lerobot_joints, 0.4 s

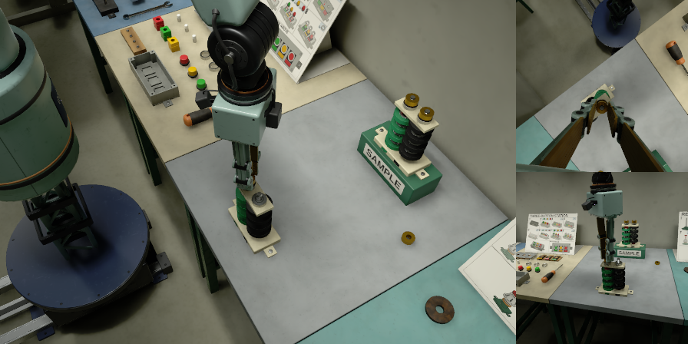R joints 52 37 122 0 20 -7, 425 -501 182, 0 0 -100, 71 71 0, 29. Torso joints 227. Camera 159 -1014 970, 29 52 -81, 87 -49 0
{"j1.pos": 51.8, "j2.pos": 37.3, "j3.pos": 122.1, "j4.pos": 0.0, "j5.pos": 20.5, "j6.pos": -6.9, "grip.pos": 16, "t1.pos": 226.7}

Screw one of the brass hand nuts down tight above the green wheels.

{"j1.pos": 52.0, "j2.pos": 37.4, "j3.pos": 121.8, "j4.pos": 0.8, "j5.pos": 20.8, "j6.pos": 30.7, "grip.pos": 12, "t1.pos": 226.7}
